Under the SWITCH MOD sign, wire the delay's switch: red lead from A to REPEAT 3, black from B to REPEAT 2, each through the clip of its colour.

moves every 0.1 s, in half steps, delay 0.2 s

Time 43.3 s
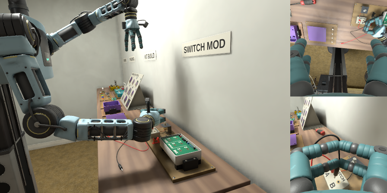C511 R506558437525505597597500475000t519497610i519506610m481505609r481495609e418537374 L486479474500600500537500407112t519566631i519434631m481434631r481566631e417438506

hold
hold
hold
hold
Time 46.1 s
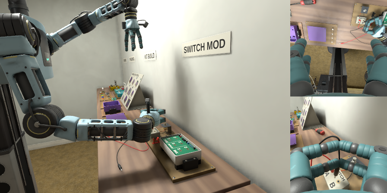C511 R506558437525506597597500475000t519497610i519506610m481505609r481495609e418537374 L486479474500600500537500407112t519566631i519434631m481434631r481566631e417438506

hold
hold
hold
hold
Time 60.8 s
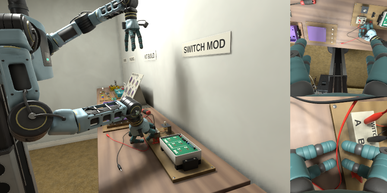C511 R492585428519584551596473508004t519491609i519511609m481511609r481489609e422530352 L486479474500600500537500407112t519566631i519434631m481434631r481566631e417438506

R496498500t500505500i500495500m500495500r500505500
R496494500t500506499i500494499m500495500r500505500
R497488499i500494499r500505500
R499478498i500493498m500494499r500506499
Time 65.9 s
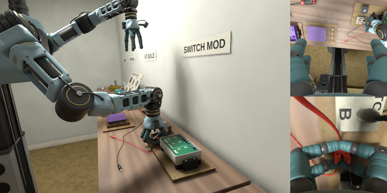C511 R503587417499600500596501527000t519494611i519507611m481507610r481495611e445523368 L486479474500600500537500407112t519566631i519434631m481434631r481566631e417438506

R496504500498500501500t500471506i500530506m500531506r500466506
Rt500476502i500524502m500525502r500473502
R500512500500500500500t500490501i500520502m500520502r500487501
R502510499t500500499i500516502m500517502r500499500
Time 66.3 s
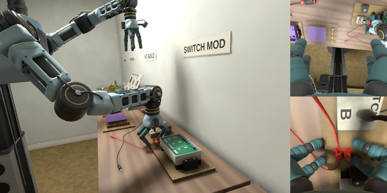C511 R503585417500600500596500527056t519462619i519534617m481534617r481462619e445523368 L485479474500600500537500407112t519566631i519434631m481434631r481566631e417438506

R502508499t500502499i500516502m500517502r500502499
R501506497t500502499i500516501m500517501
R499500498i500515501m500516501r500502499
R499494498498500504500
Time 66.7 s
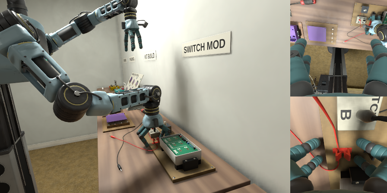C511 R503585417501600501596499527058t519463619i519537619m481537619r481462619e445523367 L485479474500600500537500407112t519566631i519434631m481434631r481566631e417438506

R499488498i500512500m500513500
R499478498i500510499m500511499
R497468499i500504498m500505498
R496456500i500497497m500497497
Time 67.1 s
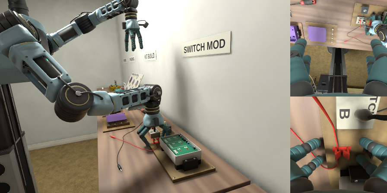C511 R503584417500600500596500527063t519463619i519543621m481543621r481463619e445523367 L486479474500600500537500407112t519566631i519434631m481434631r481566631e417438506

R496450500i500495497m500495497
R497446502i500496498m500496498
R498448501m500498499
R498458501
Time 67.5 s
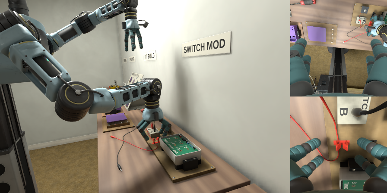C511 R503576417500600500596500527058t519463619i519537619m481538619r481463619e446522365 L486479474500600500537500407112t519566631i519434631m481434631r481566631e417438506

R497468499
R497480499
hold
hold
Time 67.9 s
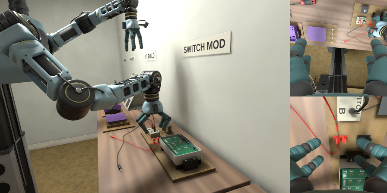C511 R503570417500600500596500527057t519463619i519537619m481537619r481463619e447521365 L486479474500600500537500407112t519566631i519434631m481434631r481566631e417438506

hold
hold
R495498503500496500500t500512491i500488491m500488491r500512491
R493498504500490500500
R489496504500478500500t500511492i500489492m500489492r500511492
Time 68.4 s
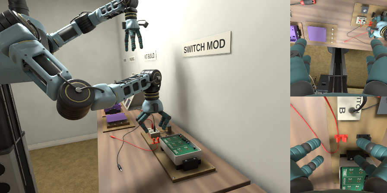C511 R503569417500600500596501528052t519466617i519535617m481535617r481466617e447521365 L486479474500600500537500407112t519566631i519434631m481434631r481566631e417438506

R485494507500468500500t500509497i500491496m500491496r500508496
R480494510500456500500t500509499i500491498m500490498r500509498
R477492512500446500500t500504497i500494496m500494496r500506496
R472492512500436500500t500503500i500495500m500495500r500505500
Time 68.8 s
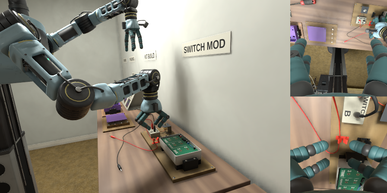C511 R501569418500600500590500543025t519480609i519521610m481521610r481478610e447520364 L486479474500600500537500407112t519566631i519434631m481434631r481566631e417438506

R471490513500432500500t500504498i500494497m500494497r500506497
R469492514500428500500t500508496i500489494m500489494r500511494
R469492514500428500500t500501499i500498499m500497499r500502499
R467494515500428500500t500497503i500503503m500503503r500497503
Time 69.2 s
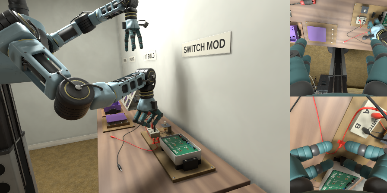C511 R497568420500600500567500574011t519486607i519514606m481513606r481486606e448519361 L486479474500600500537500407112t519566631i519434631m481434631r481566631e417438506

R467496515500428500500t500496503m500506504
R469496514500428500500
R469498514501428502500
R469500514501428502500
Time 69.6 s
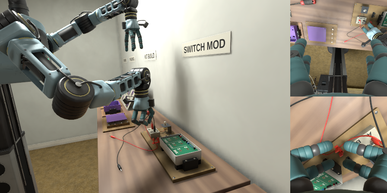C511 R492567422501600500536500593015t519484609i519516609m481515608r481484608e448518360 L486479474500600500537500407112t519566631i519434631m481434631r481566631e417438506

R469500514500428500500
R469502514500426500500
R467504515500426500500
R469506514500428500500
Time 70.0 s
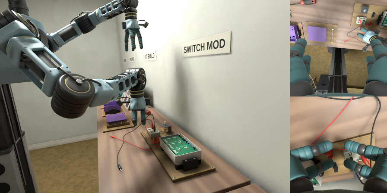C511 R487567425501600500488500599017t519483609i519516609m481517609r481483609e449516358 L486479474500600500537500407112t519566631i519434631m481434631r481566631e417438506

R469506514500428500500
R470506516500428500500
R468506517498428501500
R467506515498428501500
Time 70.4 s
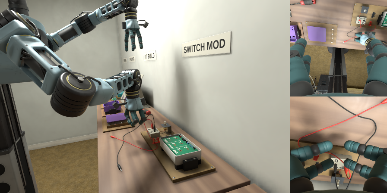C511 R482568427501600500448500585017t519483609i519516609m481517609r481483609e450515357 L486479474500600500537500407112t519566631i519434631m481434631r481566631e417438506

R467506515500428500500
R469506514500428500500
R469508514500428500500
R469508514500428500500
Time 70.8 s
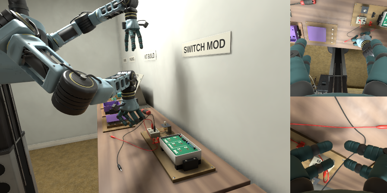C511 R478569429501600500420501560017t519483609i519516609m481517609r481483609e451514358 L486479474500600500537500407112t519566631i519434631m481434631r481566631e417438506

R469506514501428502500
R470506516501428502500
R469506514500426500500
R469508514500426500500
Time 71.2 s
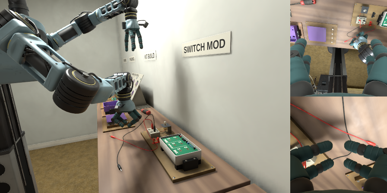C511 R472571432500600500401500517017t519483609i519516609m481517609r481483609e452513358 L486479474500600500537500407112t519566631i519434631m481434631r481566631e417438506

R469506514500428500500
R469506514500428500500
R469506514500428500500
R469508514500430500500
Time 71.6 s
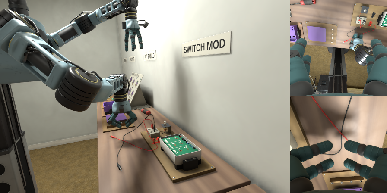C511 R467572435500600500403500474017t519483609i519516609m481517609r481483609e454512359 L486479474500600500537500407112t519566631i519434631m481434631r481566631e417438506

R471512513500432500500
R475516513500440500500
R478518511500450500500
R484520508500462500500
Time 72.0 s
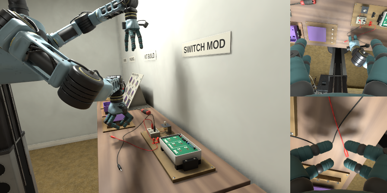C511 R463574437500600500419500442017t519483609i519516609m481517609r481483609e454512361 L486479474500600500537500407112t519566631i519434631m481434631r481566631e417438506

R487520505500474500500
R490518503500484500500
R494514501
R496510500
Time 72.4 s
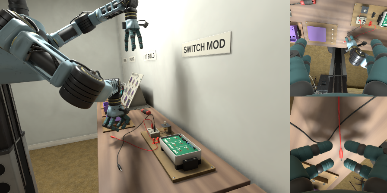C511 R461578438500600500434500425017t519483609i519516609m481517609r481483609e455512362 L486479474500600500537500407112t519566631i519434631m481434631r481566631e417438506

hold
hold
hold
R499506498500502500500i500499500r500501500
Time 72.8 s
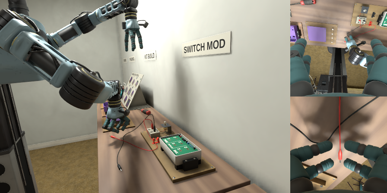C511 R460579438500600500435500424017t519483609i519516609m481517609r481483609e454512363 L486479474500600500537500407112t519566631i519434631m481434631r481566631e417438506

R498514497500504500500t500502499i500497498m500497499r500503498
R496528493500508500500t500501500i500499500m500500501r500501500
R494540490500508500500t500502499i500497498m500497498r500503498
R495546491500508500500t500500501i500500501m500500501r500500501
R496544493500506500500t500502499i500497499m500497498r500503499
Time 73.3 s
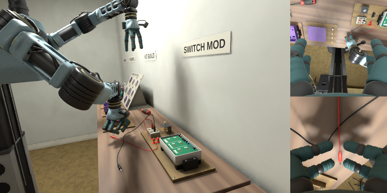C511 R460582437500600500434500425014t519484608i519515608m481515609r481485608e454513362 L486479474500600500537500407112t519566631i519434631m481434631r481566631e417438506

R498532497t500500501i500501501m500500501r500499501
R496520498
R497510499r500499501
hold
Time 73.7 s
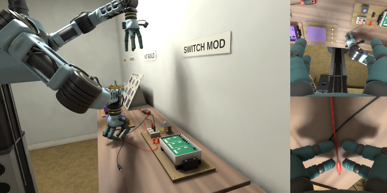C511 R460589436500600500431500428011t519486608i519513608m481514608r481487608e452515363 L486479474500600500537500407112t519566631i519434631m481434631r481566631e417438506

hold
hold
Rt500505500i500495500m500495500r500505500
hold
Ri500495500m500495500r500505500
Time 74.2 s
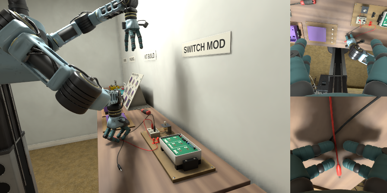C511 R460590436500600500431500428013t519486609i519515609m481515609r481486609e452515363 L486479474500600500537500407112t519566631i519434631m481434631r481566631e417438506

Rt500504500i500495500m500495500r500505500
Rt500504501i500495500m500495500r500505500
Rt500504501i500495500m500495500r500505500
R497498499t500504501i500495500m500495500r500505500
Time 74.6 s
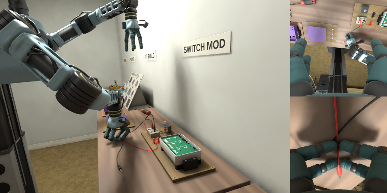C511 R460590436500600500431500428000t519492608i519508609m481508609r481492609e452515363 L486479474500600500537500407112t519566631i519434631m481434631r481566631e417438506

R497494499t500505500i500495500m500495500r500505500
R497488499t500505500i500494499m500494499r500506499
R497478499i500496498m500495498r500505498
R497470499t500507494i500489491m500489491r500511491
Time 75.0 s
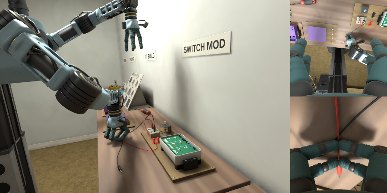C511 R460589436500600500431500428000t519494611i519506612m481506612r481494612e452515363 L486479474500600500537500407112t519566631i519434631m481434631r481566631e417438506

R497468499t500512489i500482483m500482483r500518483
R497472499t500515485i500478477m500478477r500522477
Rt500514486m500479478r500521478
hold
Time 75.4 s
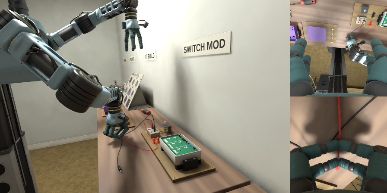C511 R460585436500600500431500428000t519496610i519506611m481505611r481495611e453514361 L486479474500600500537500407112t519566631i519434631m481434631r481566631e417438506

hold
hold
hold
hold
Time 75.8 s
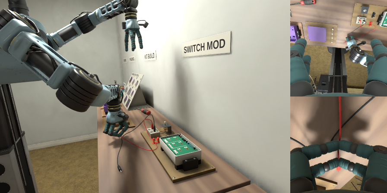C511 R460584436500600500431500428000t519496610i519506611m481505611r481495611e453513361 L486479474500600500537500407112t519566631i519434631m481434631r481566631e417438506

hold
hold
hold
hold
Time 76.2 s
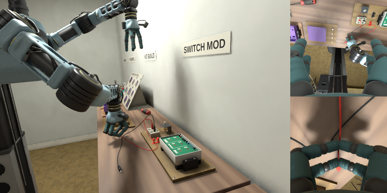C511 R460584436500600500431500428000t519496610i519506611m481505611r481495611e453513361 L486479474500600500537500407112t519566631i519434631m481434631r481566631e417438506

hold
hold
hold
hold
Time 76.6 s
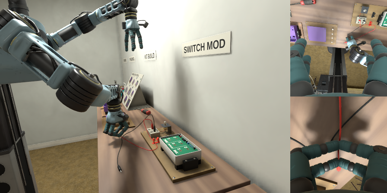C511 R460584436500600500431500428000t519496610i519506611m481505611r481495611e453513361 L486479474500600500537500407112t519566631i519434631m481434631r481566631e417438506

hold
hold
hold
hold
hold
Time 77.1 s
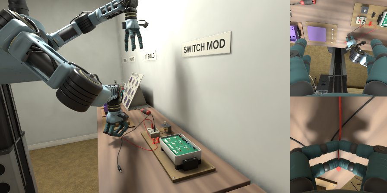C511 R460584436500600500431500428000t519496610i519506611m481505611r481495611e453513361 L486479474500600500537500407112t519566631i519434631m481434631r481566631e417438506

hold
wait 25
R498494501
R498488501
R498478501
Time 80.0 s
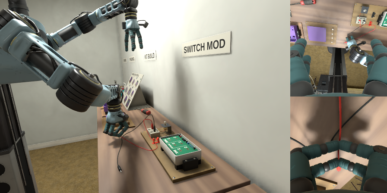C511 R460584436500600500431500428000t519496610i519506611m481505611r481495611e453513361 L486479474500600500537500407112t519566631i519434631m481434631r481566631e417438506

R500470500
R504460495499498498500
R513452490499494498500
R530448480497488495500
